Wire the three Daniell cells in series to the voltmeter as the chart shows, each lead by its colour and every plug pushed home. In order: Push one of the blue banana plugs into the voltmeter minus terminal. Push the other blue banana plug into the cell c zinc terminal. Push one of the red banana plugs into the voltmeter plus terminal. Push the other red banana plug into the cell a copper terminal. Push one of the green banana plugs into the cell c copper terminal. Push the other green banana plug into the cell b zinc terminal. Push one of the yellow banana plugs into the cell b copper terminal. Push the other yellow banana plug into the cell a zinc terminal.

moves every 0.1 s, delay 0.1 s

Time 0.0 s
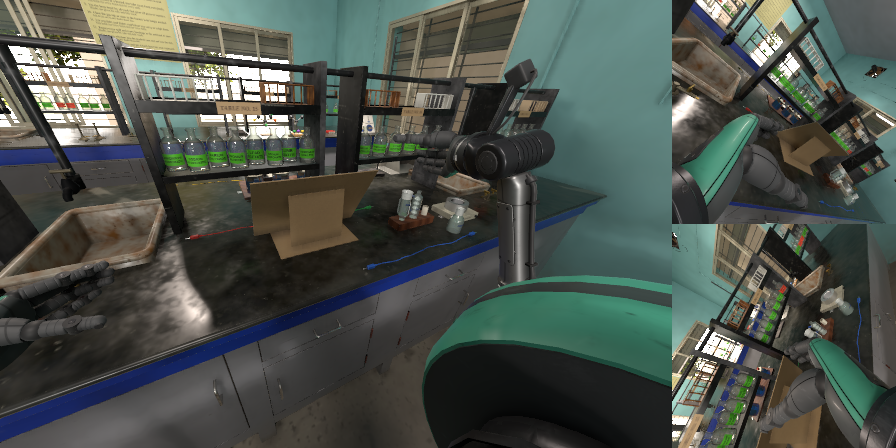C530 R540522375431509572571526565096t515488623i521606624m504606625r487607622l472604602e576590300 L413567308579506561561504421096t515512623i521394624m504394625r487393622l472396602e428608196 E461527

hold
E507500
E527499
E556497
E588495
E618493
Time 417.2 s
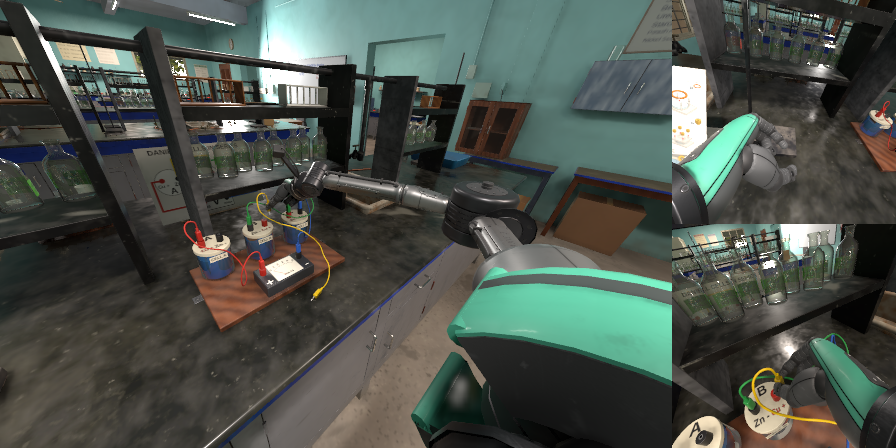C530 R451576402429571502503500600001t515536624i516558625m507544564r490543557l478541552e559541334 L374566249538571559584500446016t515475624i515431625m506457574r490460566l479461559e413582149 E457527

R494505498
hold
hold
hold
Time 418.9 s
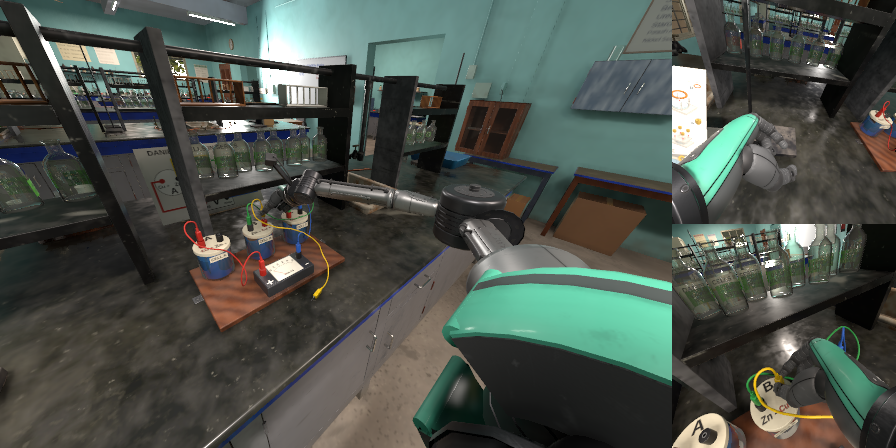C530 R447580401429571503503500600000t515536624i516558625m507544564r490543557l478541552e556542335 L374566249538571559584500446016t515475624i515431625m506457574r490460566l479461559e413582149 E457527

R500504500t503522491i504478491r500500499l500500499
R500505500t503525490i505476489m500501499
R500507500t503527488i505473487
R500508500t504529487i506472486l500501500
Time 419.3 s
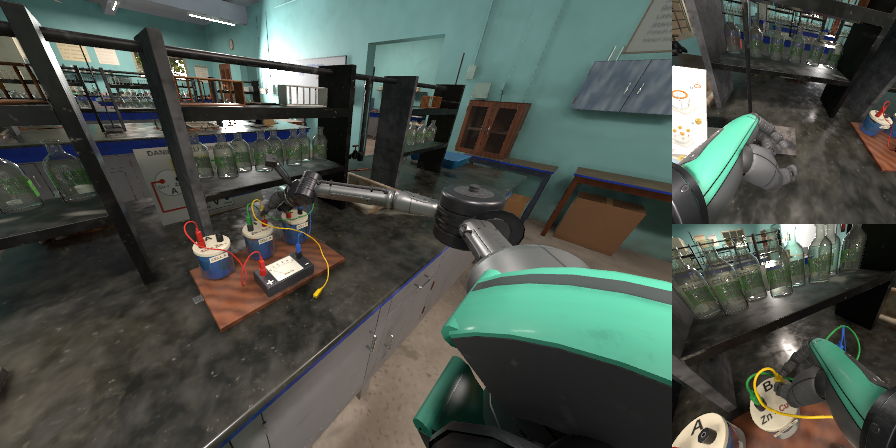C530 R447581401429571503503499600000t515536624i516557625m507545563r490543556l478541551e556543335 L374566249538571559584500446016t515475624i515431625m506457574r490460566l479461559e413582149 E457527

R500509501
R500508501
R501509500
R501510500
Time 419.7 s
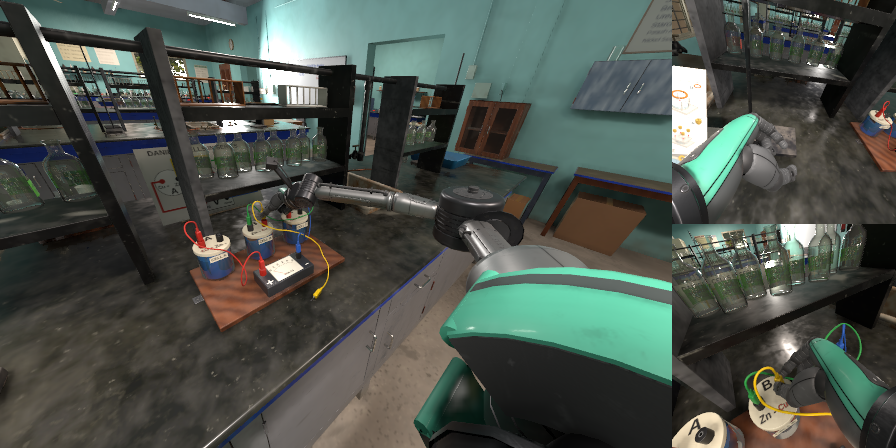C530 R447583402429570503503499600000t516537624i516557625m507545563r490543556l478542551e556543335 L374566249538571559584500446016t515475624i515431625m506457574r490460566l479461559e412582149 E457527

R500512501
R500513501
R500514500
R500516500
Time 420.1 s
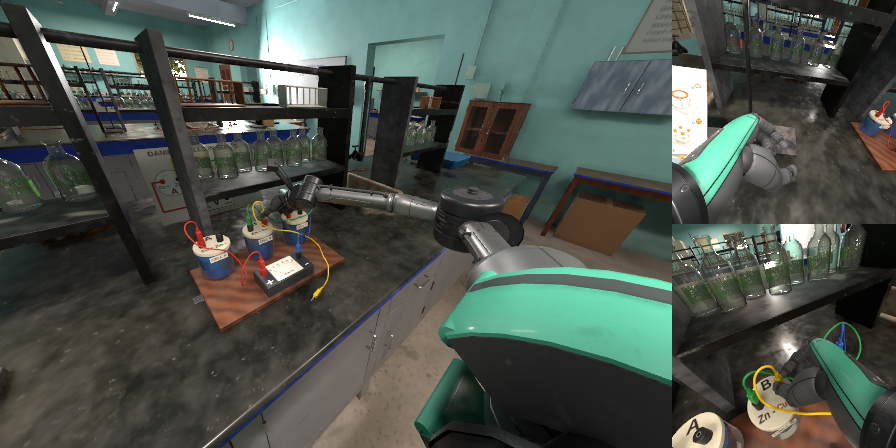C530 R447584402429570503503499600000t517537624i516557625m507545563r490543556l478542551e556544335 L374566249538571559584500446016t515475624i515431625m506457574r490460566l479461559e412582149 E457527

R500514500e499499500
R500516500
hold
hold
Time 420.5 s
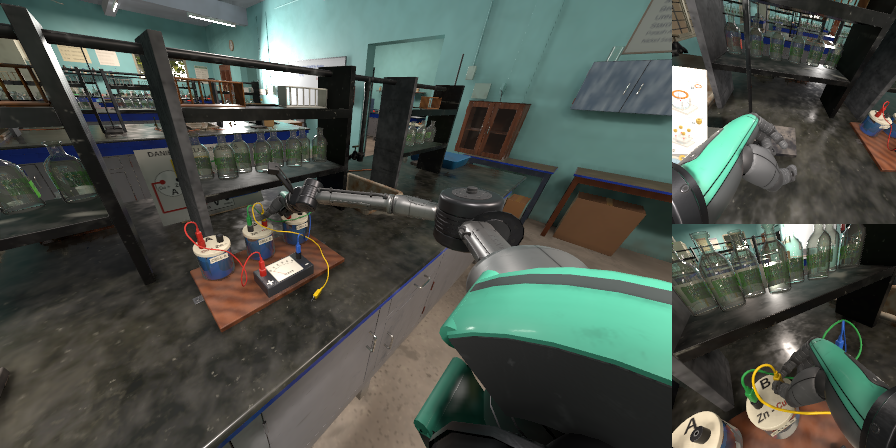C530 R447585402428570503503499600000t519537624i516557625m507545563r490543556l478542551e556544336 L374566249538571560584500446016t515475624i515431625m506457574r490460566l479461559e412582149 E457527

hold
R500509500
R500504500
R499502500t499519492i504480491m499500502r500500502l501499501
R500501500t497502498i501497498m499499504r500497504l501498505
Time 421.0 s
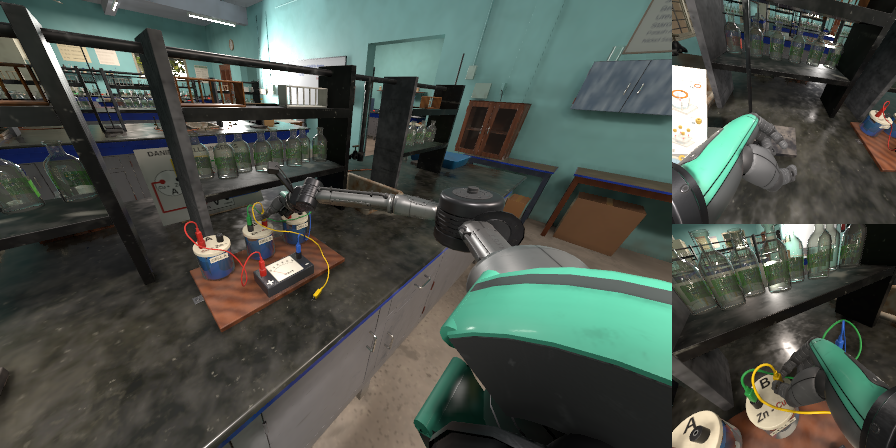C530 R448585402429570503503499600000t519537624i516557625m507545563r490543556l478542551e556543335 L374566249538571559584500446016t515475624i515431625m506457574r490460566l479461559e413582149 E457527

R500500500t496490500i498509500m499498509r500497506
Rt495488501i497511500m500499507r500499507
Rt496488501i497511500m500501504r500500505l500500502
Rt499495500i499504500m500500502l500500502
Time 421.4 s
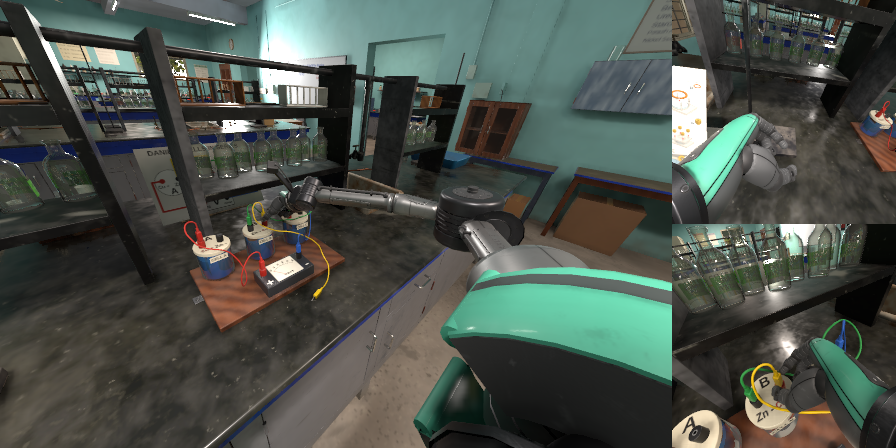C530 R448585401429571502504500600013t515528624i516567625m506544572r490540564l478540556e556543335 L374566249538571559584500446016t515475624i515431625m506457574r490460566l479461559e413582148 E457527

R500499500t500499500m500500502
Rr500500501l500500502
hold
R504495500m500500501
R511486499l501499501
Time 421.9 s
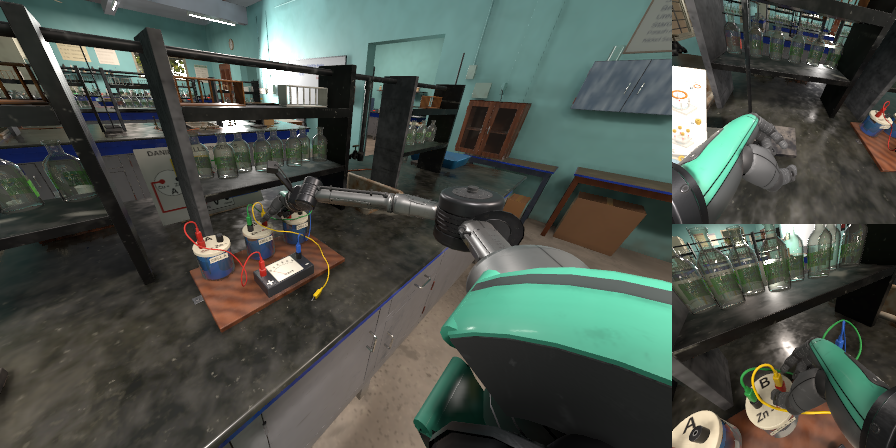C530 R448585401429571502503500600017t515525625i515569625m506544573r490540566l478540559e556543335 L374566249538571559584500446016t515475624i515431625m506457574r490460566l479461559e413582149 E457527

R520477499
R526472498
R533471497
R540473495
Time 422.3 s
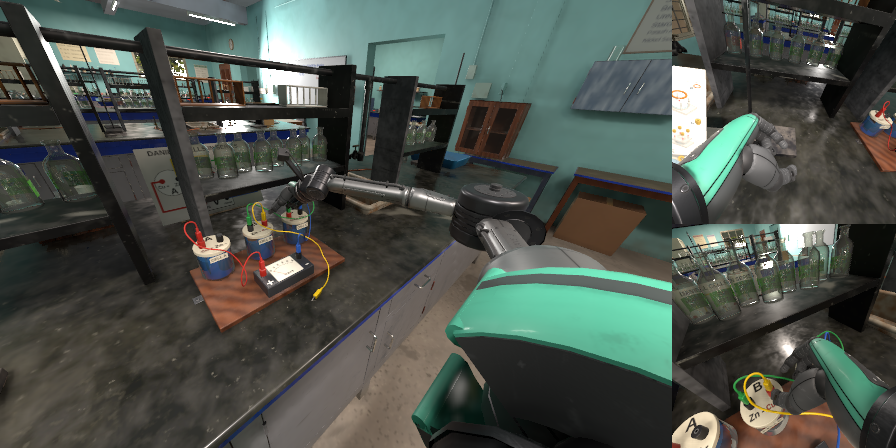C530 R456576401429571503504500600017t515525625i515569625m506544574r490540566l479539560e563541333 L374566249538571559584500446016t515475624i515431625m506457574r490460566l479461559e413582149 E457527

R545474494
R547475493
R547475493
R547475492
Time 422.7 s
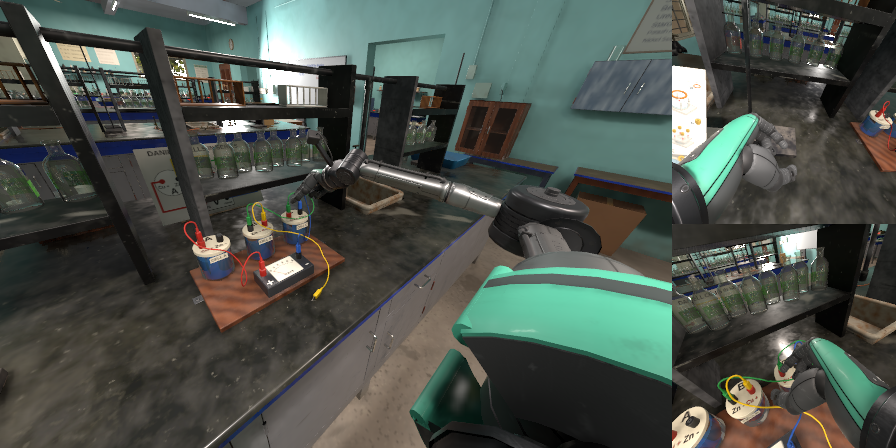C530 R474565399429571503504499600017t515525625i515569625m506544574r490540566l479539560e577539326 L374566249538571559584500446016t515475624i515431625m506457574r490460566l479461559e413582149 E457527

R544476493
R539479494
R531483496
R522489497
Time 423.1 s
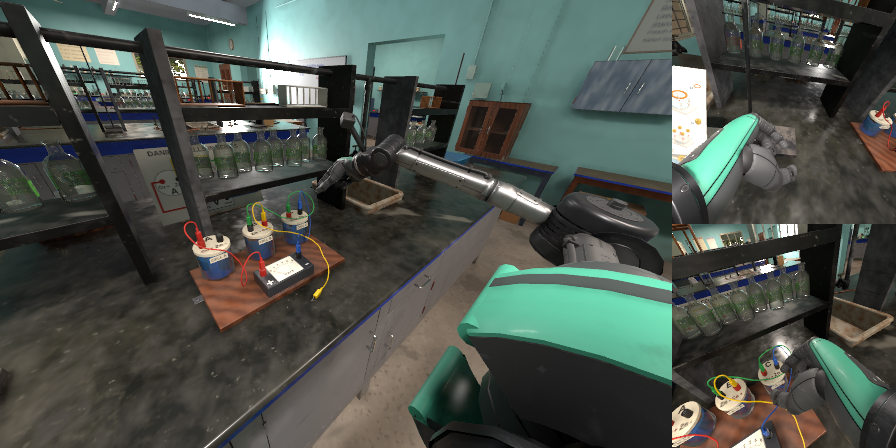C530 R491556396429571503504499600017t515525625i515569625m506544574r490540566l479539560e588538317 L374566249538571559584500446016t515475624i515431625m506457574r490460566l479461559e413582149 E457527

R513493498
hold
hold
hold
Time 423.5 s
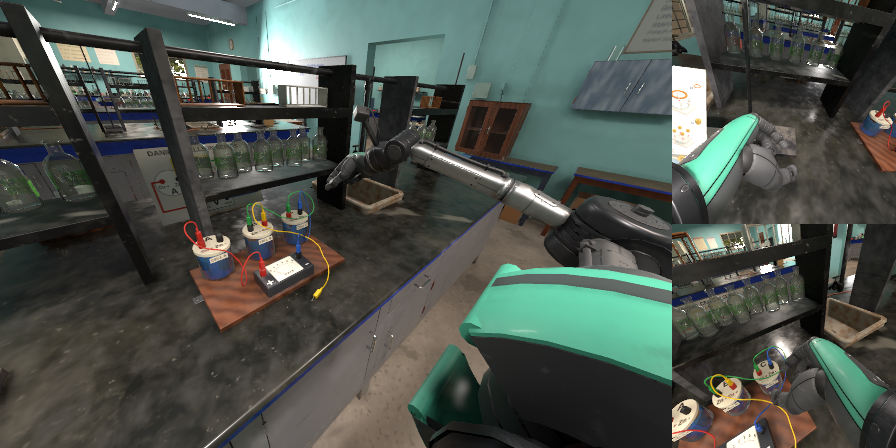C530 R495554395430571503503500600017t515525625i515569625m506544574r490540566l479539560e592538313 L374566249538571559584500446016t515475624i515431625m506457574r490460566l479461559e413582149 E457527

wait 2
R499500499
R497500498500498499500
R493500496501496497500
R489499495502494494500
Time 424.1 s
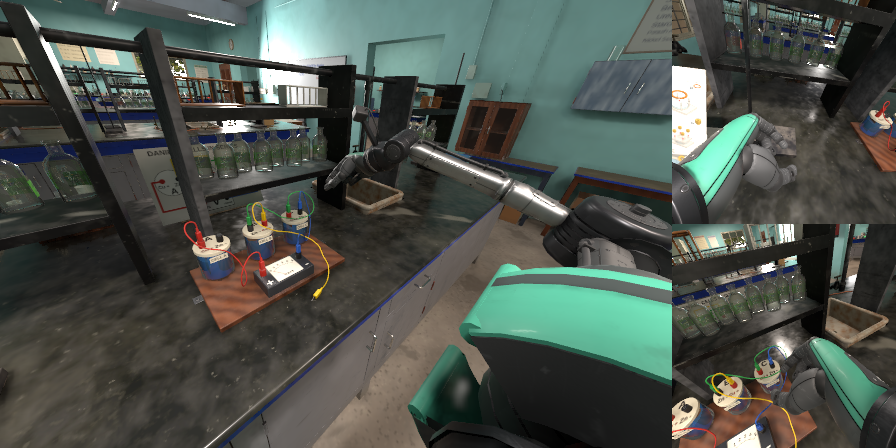C530 R495554395430572501502500600017t515525625i515569625m506544574r490540566l479539560e592538314 L374566249538571559584500446016t515475624i515431625m506457574r490460566l479461559e413582149 E457527

R485500492503492492500
R481500489503490491500
R478502486503488491500
R475503484503486490500
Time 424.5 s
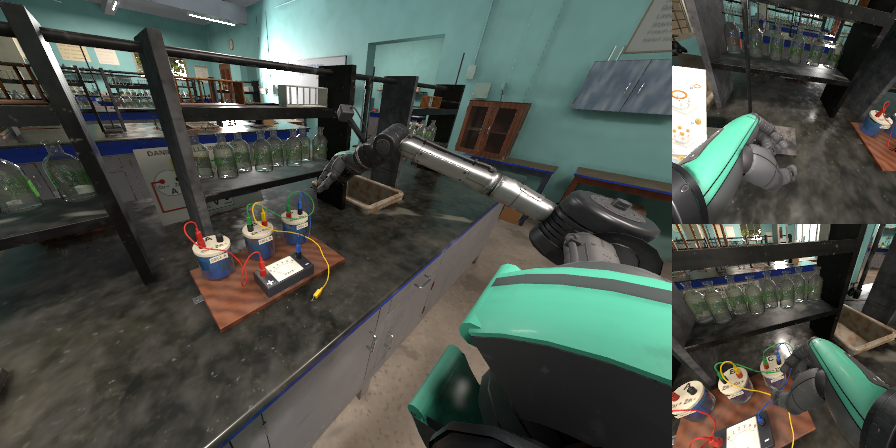C530 R488554391439579496489496599017t515525625i515569625m506544574r490540566l479539560e588538317 L374566249538571559584500446016t515475624i515431625m506457574r490460566l479461559e413582149 E457527

R474506482503484490500e484502513
R473507479503483490500e482509514 Le499502500
R473510477502481490500e480514514
R474512474501479491500e480517513
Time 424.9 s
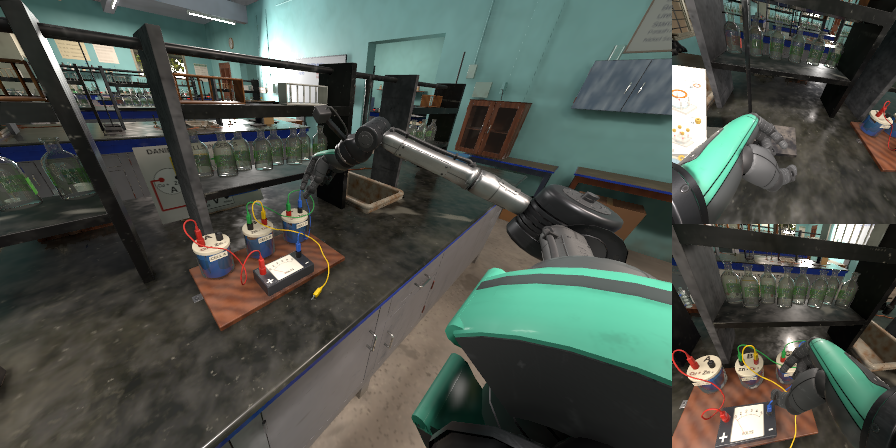C530 R479556383451586488468495595017t515525625i515569625m506544574r490540566l479539560e583538322 L374565249538571559584500446016t515475624i515431625m506457574r490460566l479461559e413582148 E457527

R477515474501479493500e481522511
R484515476500480495500e483525508
R489517477499480496500e485528505
R495518480498481497500e486531502
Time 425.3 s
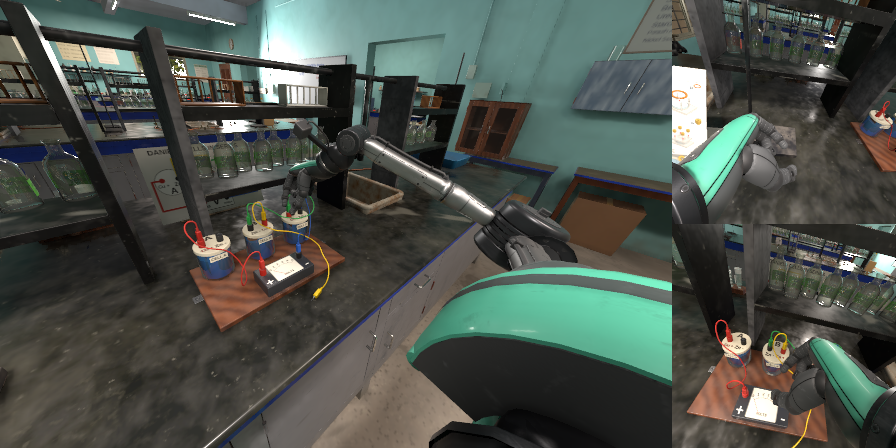C530 R471563372465591476441499581017t515525625i515569625m506544574r490540566l479539560e575547327 L374566249538571559584500446016t515475624i515431625m506457574r490460566l479461559e413582149 E457527

R501519482498482499500e489533498
R507521485497484500500e492535494
R514521488497486501500e495535491
R519522491496487502500e498534488
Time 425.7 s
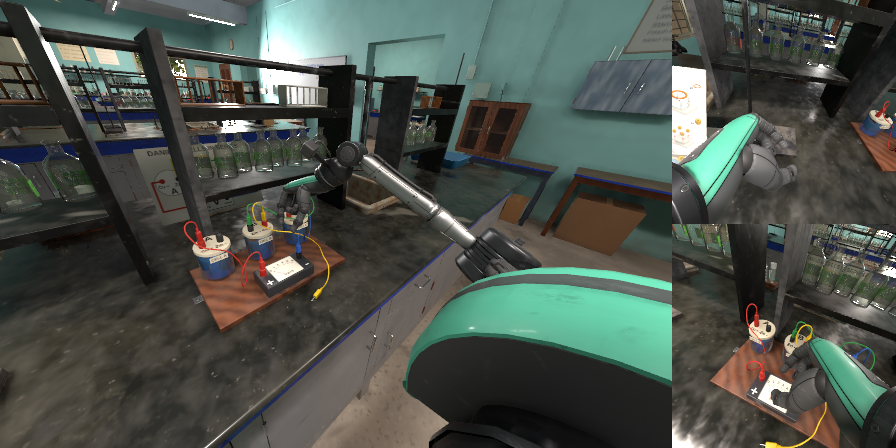C530 R473571365473590466424502565017t515525625i515569625m506544574r490540566l479539560e571560326 L374566249538571559584500446016t515475624i515431625m506457574r490460566l479461559e413582149 E457527

R523523493496489502500e500532485
R526523495497491502500e502529483
R528523496497493502500e504526482
R529522497497494502500e506522482
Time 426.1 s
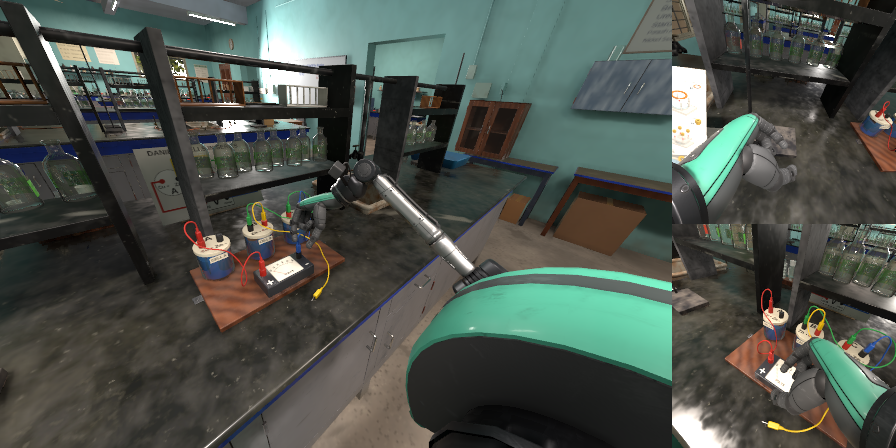C530 R483580362475587458415501553017t515525625i515569625m506544574r490540566l479539560e571573320 L374566249538571559584500446016t515475624i515431625m506457574r490460566l479461559e413582148 E457527

R528519497498496502500e506517483
R525516497498497501500e506514485
R521513497498498501500e505511488
R516510499499498501500e504508491
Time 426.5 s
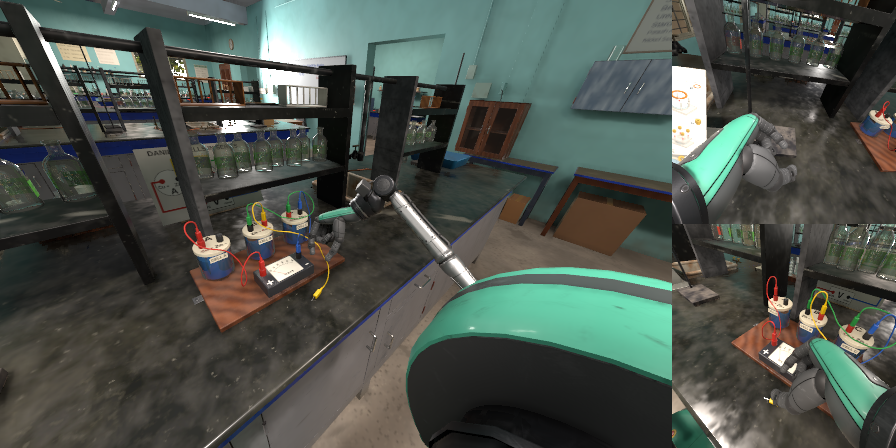C530 R494587361475585454413500549017t515525625i515569625m506544574r490540566l479539560e573581313 L374566249538571559584500446016t515475624i515431625m506457574r490460566l479461559e413582149 E457527

R511506499e503504494
R505503499
hold
R500500500
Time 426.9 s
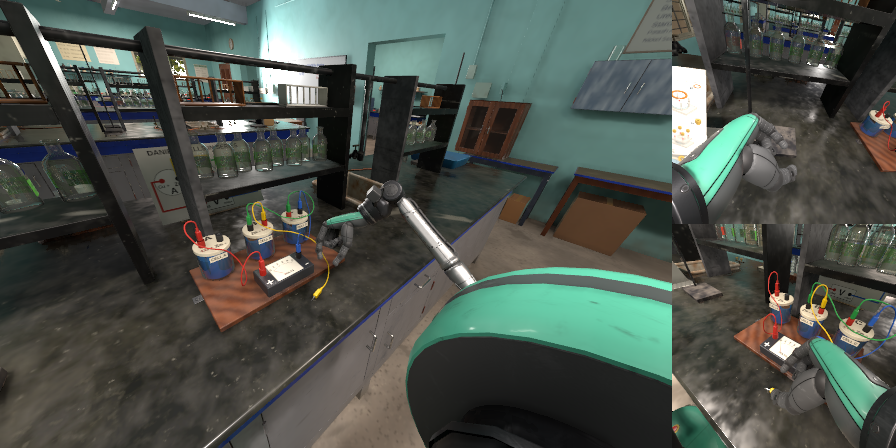C530 R498590360475585454412500548017t515525625i515569625m506544574r490540566l479539560e575583310 L374566249538571559584500446016t515475624i515431625m506457574r490460566l479461559e413582149 E457527

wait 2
R499511501
R498523502
R497532503
R498533503
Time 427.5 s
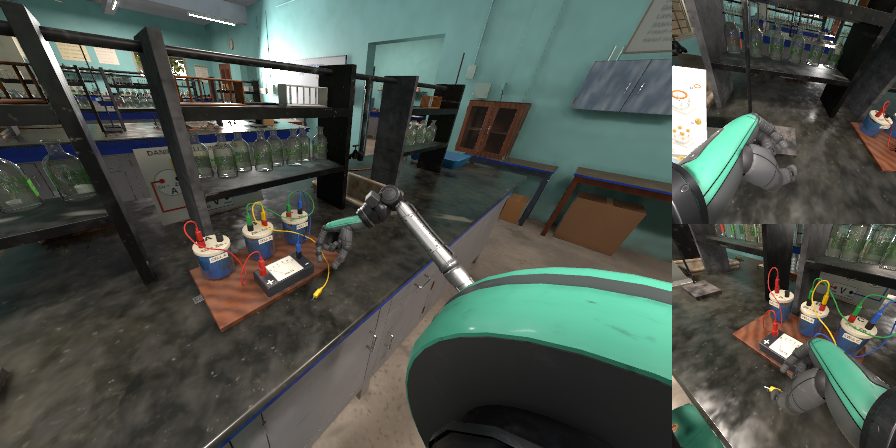C530 R497594361475585454412500548017t515525625i515569625m506544574r490540566l479539560e574585309 L374566249538571559584500446016t515475624i515431625m506457574r490460566l479461559e413582149 E457527

R498534503
R498532502
R498526502
R499518501
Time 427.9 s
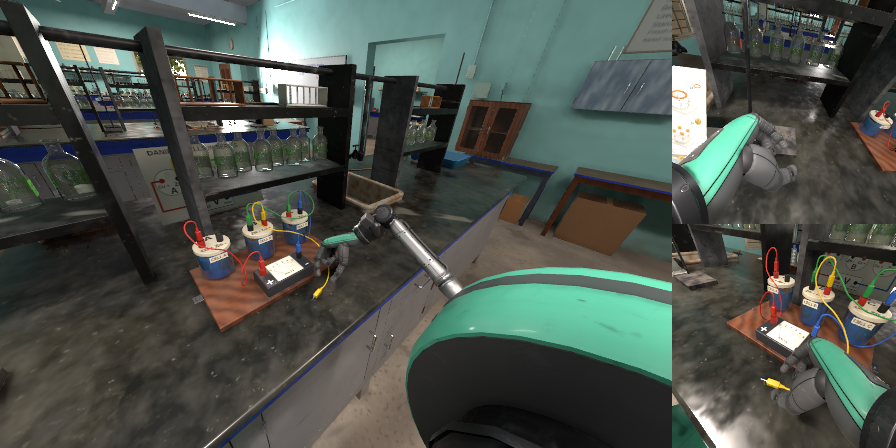C530 R496607362475585453412500547017t515525625i515569625m506544574r490540566l479539560e573588306 L374566249538571559584500446016t515475624i515431625m506457574r490460566l479461559e413582149 E457527

R499509501
hold
hold
hold
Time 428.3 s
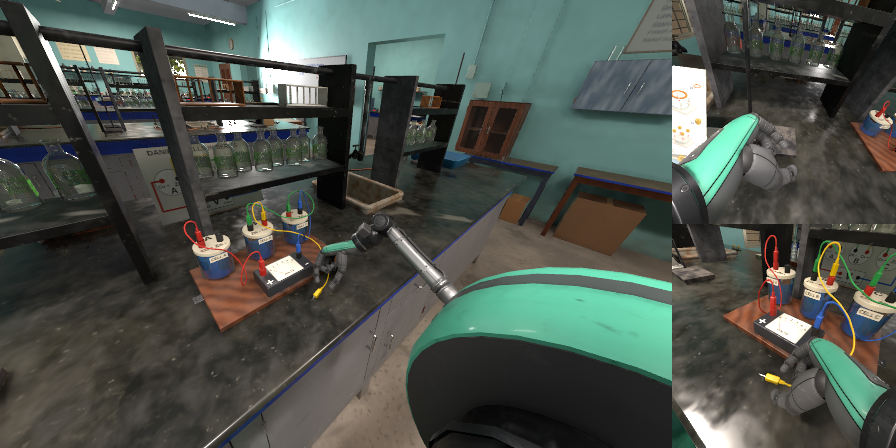C530 R496612362475585453412500548017t515525625i515569625m506544574r490540566l479539560e572589305 L374566249538571559584500446016t515475624i515431625m506457574r490460566l479461559e413582149 E457527

R500501499
R499502499500501499500
R498503498
R497503498500501500500
R497504497500502500500
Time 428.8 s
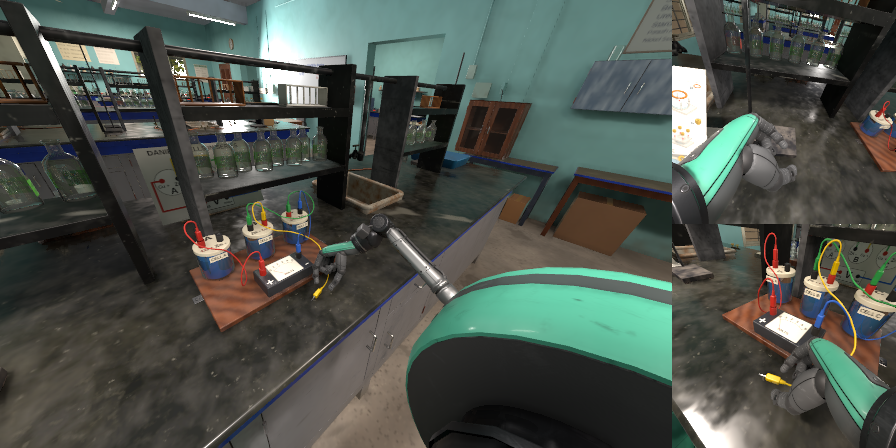C530 R495613362475585454412500548017t515525625i515569625m506544574r490540566l479539560e572590305 L374566249538571559584500446016t515475624i515431625m506457574r490460566l479461559e413582149 E457527

R497504497
R498504498500501500500
R498504498500501500500
R498504498
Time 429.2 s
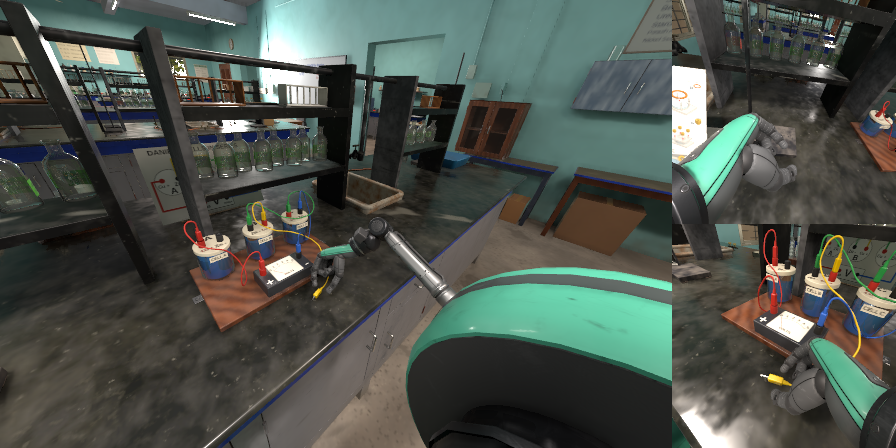C530 R494615361474585454413500550017t515525625i515569625m506544574r490540566l479539560e572591304 L374566249538571559584500446016t515475624i515431625m506457574r490460566l479461559e413582149 E457527

R498504499500501500500
R498503500
R498503500
R498503500
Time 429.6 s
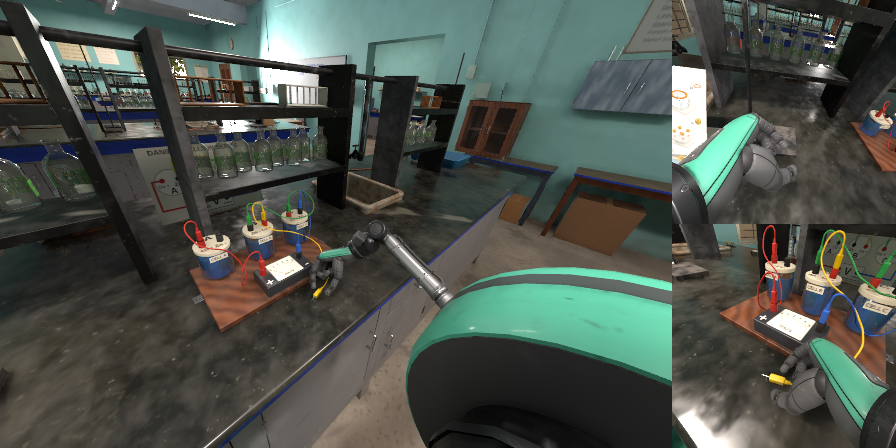C530 R493616360473585454414501551017t515525625i515569625m506544574r490540566l479539560e572591303 L374566249538571559584500446016t515475624i515431625m506457574r490460566l479461559e413582149 E457527

R498504500
R498504500
R499504500
R499503500
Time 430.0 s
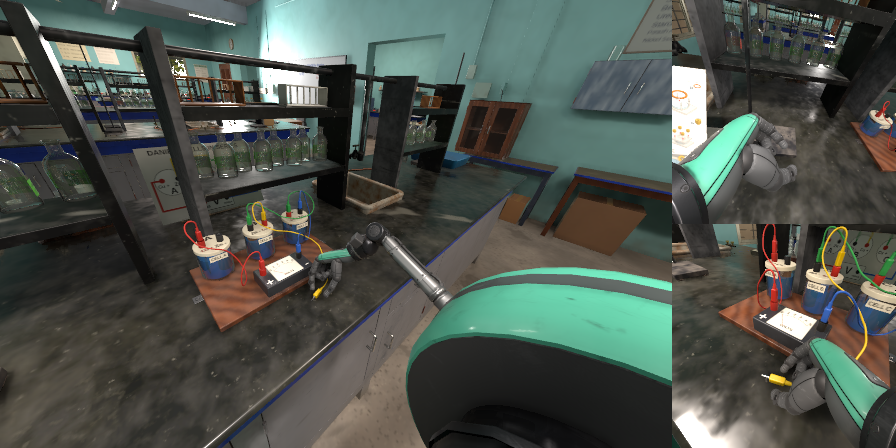C530 R492618360473585454414500551017t515525625i515569625m506544574r490540566l479539560e571592303 L374566249538571559584500446016t515475624i515431625m506457574r490460566l479461559e413582149 E457527

R500500500
Rt500501500
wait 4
Rt500502500i500499500
Rt500506500i500495500
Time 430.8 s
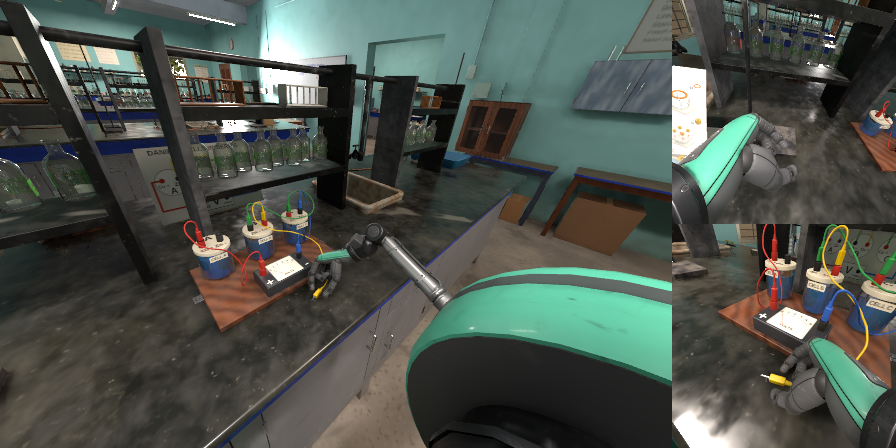C530 R492618360473585454414500551016t515525625i515569625m506544574r490540566l479539560e571592303 L374566249538571559584500446016t515475624i515431625m506457574r490460566l479461559e413582149 E457527

hold
Rt500505500i500495500
Rt499505500i500495500
Rt499505500i500495500
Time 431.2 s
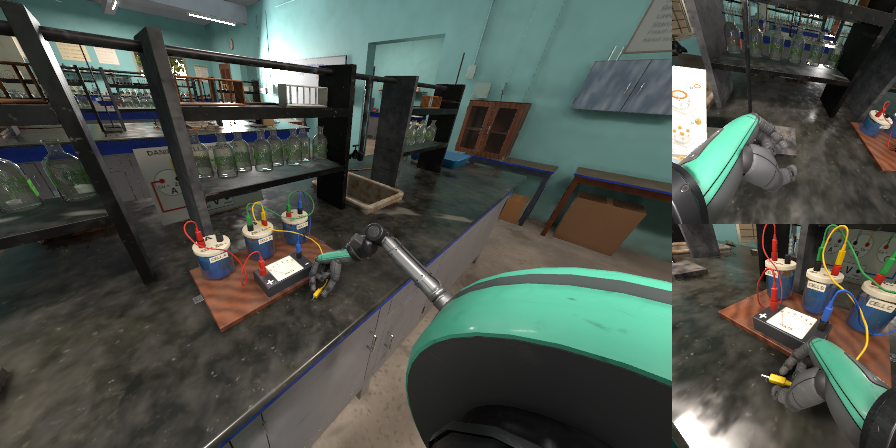C530 R492618360473585454414500551008t516531625i515564625m506544574r490540566l479539560e571592303 L374566249538571559584500446016t515475624i515431625m506457574r490460566l479461559e413582149 E457527

Rt499505500i500495500
Rt499506500i500495500
Rt499504500i500498500
Rt500505498i501495498r500500499l500500499
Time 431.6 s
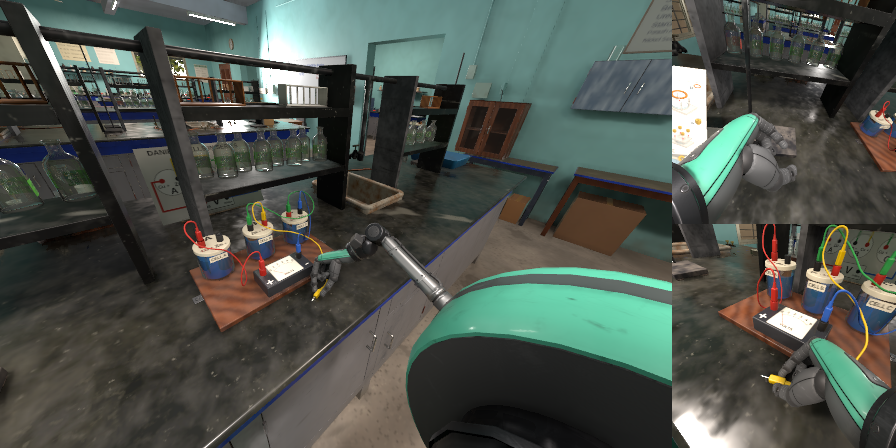C530 R492618361473585454414500551002t516535625i516559626m506544574r490540566l479539560e571592303 L374566249538571559584500446016t515475624i515431625m506457574r490460566l479461559e413582149 E457527

Rt500509496i501491496m500500497r500500497l500500498
Rt501511496i502490496l501500497
Rt500507498i501494499m500500497r500500497
Rt500506498i501496499m500500497r500500497l501500497
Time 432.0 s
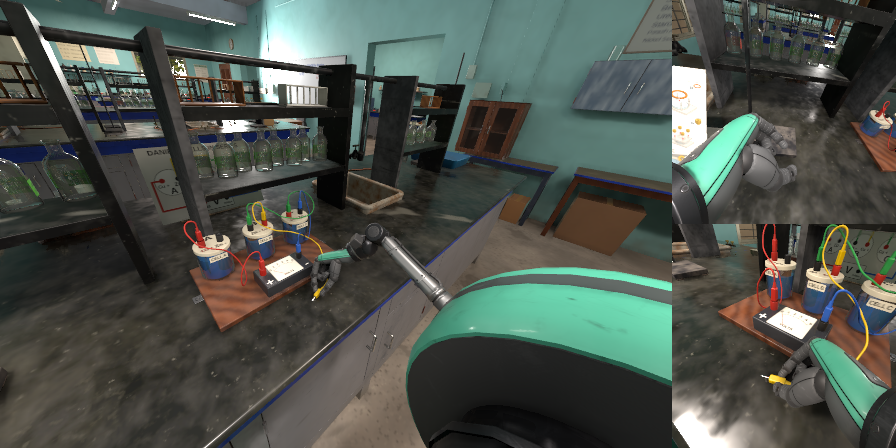C530 R492618360473585454414500551000t516536625i516558625m506544572r490540564l479539558e571592303 L374566249538571559584500446016t515475624i515431625m506457574r490460566l479461559e413582149 E457527

Rm500500497r500500497
Rt500505498m500500497r500501498l500501498
Rm500500497
hold
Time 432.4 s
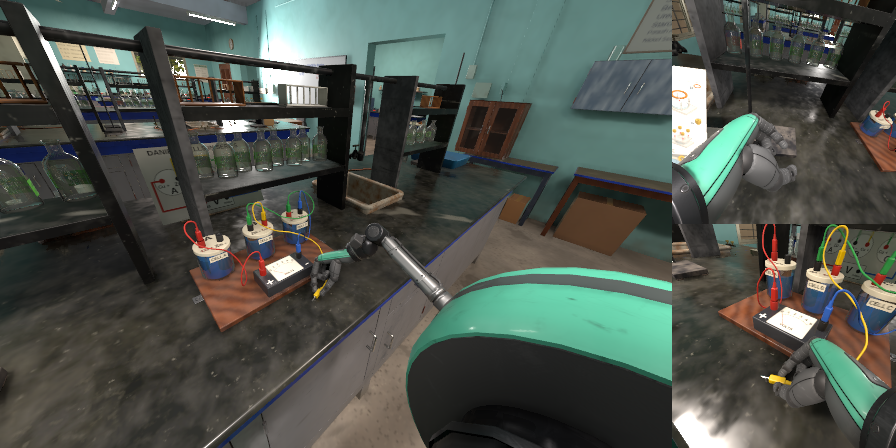C530 R492618360473585454414500551001t515536624i516559625m506544569r490540561l479540555e571592303 L374566249538571559584500446016t515475624i515431625m506457574r490460566l479461559e413582149 E457527

R500495500t501507498i501493498r499501499
R498484500m500500499l500501499
R496470501m500500499r500501498
R494457501m500500498l500501499
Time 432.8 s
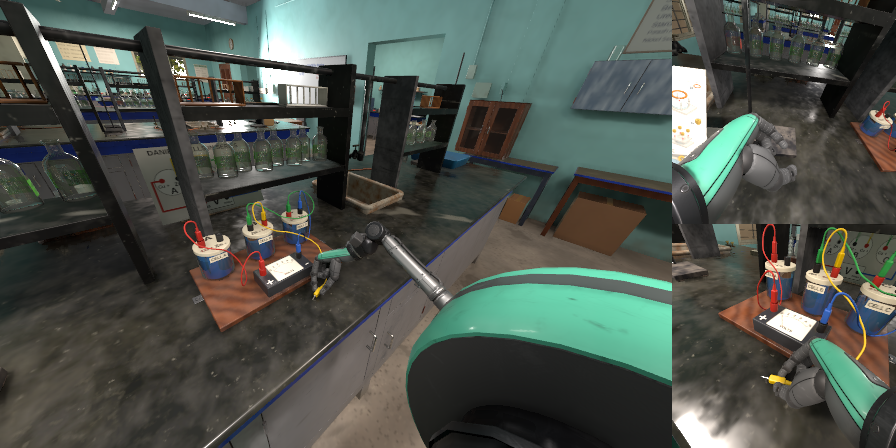C530 R492616360473585454414501551001t516536624i516559625m506544566r490541560l479541554e571591303 L374566249538571559584500446016t515475624i515431625m506457574r490460566l479461559e413582149 E457527

R493449502502499501500r500501498l500500499
R491446502506495502500
R489449501510492503500
R489456501512490504500
